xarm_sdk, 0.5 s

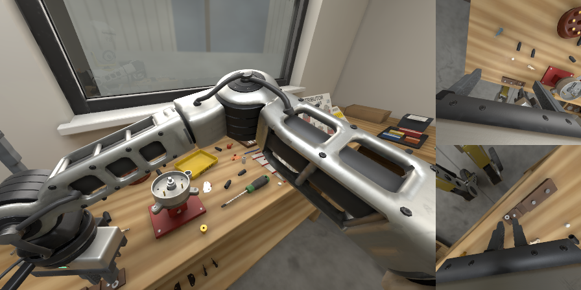R 295 142 63, 1 0 -100, 27 96 0, 18. L 400 300 243, 0 -1 -100, 33 -94 1, 110. Base. Head -18 31. Camera 126 -28 414, 82 -26 -51, -31 -95 0
right.set_servo_cartesian([295.2, 142.0, 62.6, 179.9, 0.3, 164.4])
right.set_gripper_position(140)
left.set_servo_cartesian([399.6, 300.1, 243.2, 179.7, 0.1, 19.2])
left.set_gripper_position(848)
base.move(0.0, 0.0, 0.0)
head.move(-17.8, 30.9)

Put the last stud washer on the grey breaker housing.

right.set_servo_cartesian([295.9, 140.1, 51.5, 180.3, -0.2, 179.7])
left.set_servo_cartesian([399.7, 300.2, 243.3, 179.7, 0.1, 19.2])
